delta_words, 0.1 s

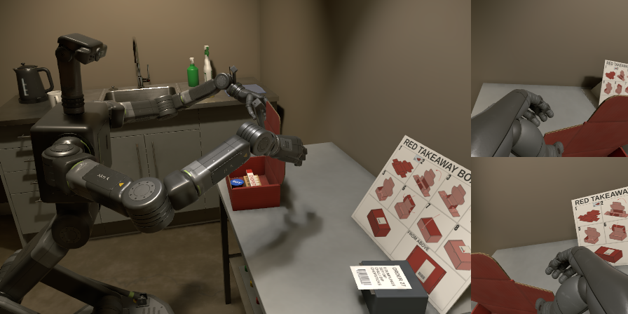R 133 451 1060, -3 62 79, 100 0 3, 42, tips 16 20 124, 21 76 125, 4 77 125, -12 75 122, -28 77 109. L 85 452 1420, 18 62 -77, -97 -1 -23, 43, tips 15 -19 124, 21 -76 125, 4 -78 125, -13 -75 121, -27 -77 110. Base. Camera 1530, -1 40 92, 100 3 0

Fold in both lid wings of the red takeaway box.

R left 2 down 14 away 17 tipaway 0 close 6t500502500i500496500m500495500r500496500l500496500 L right 3 down 14 near 17 ccw 1 close 7t500497500i500504500m500504501r500504500l500502500 B500500500
